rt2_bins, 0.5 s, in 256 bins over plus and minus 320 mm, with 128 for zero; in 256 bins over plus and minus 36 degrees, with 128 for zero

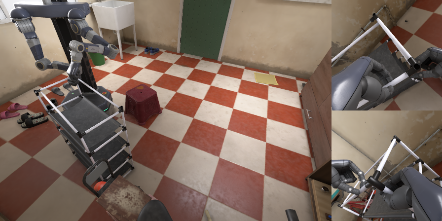R 387 194 693, 66 75 -2, 75 -66 -1, 0, tips 15 46 122, 24 49 125, 5 44 121, -10 43 56, -22 41 51. L 432 240 748, -21 13 -97, -72 64 25, 6, tips 16 -36 124, 23 -56 124, 7 -56 125, -10 -43 56, -22 -42 51. Base. Camera 1497 850 1392, -74 2 -67, 2 100 1

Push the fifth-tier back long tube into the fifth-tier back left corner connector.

0 129 129 128 128 128 128 255 128 128 128 128 128 128 128 128 128 128 128 128 128 128 128 127 127 128 128 128 128 255 128 128 128 128 128 128 128 128 128 128 128 128 128 128 128 128 128 128
